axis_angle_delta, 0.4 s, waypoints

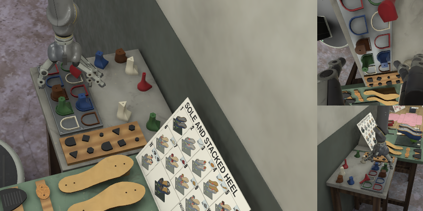R 486 -63 106, 1 -15 -99, 100 -6 2, 140, tips 0 -83 177, 30 120 161, 0 80 178, -30 124 157. Base. Camera 401 -1342 1437, 22 64 -74, 97 -20 12

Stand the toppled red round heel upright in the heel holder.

position: 1.8 3.7 -0.2; rotation: -0.50 0.26 -0.83 9.9; gripper: 11.4; thumb: 0.0 1.1 -0.1; index: 0.0 0.4 -0.4; middle: 0.0 -1.6 0.0; ring: 0.0 0.0 0.0
base: 0.0 0.0 0.0
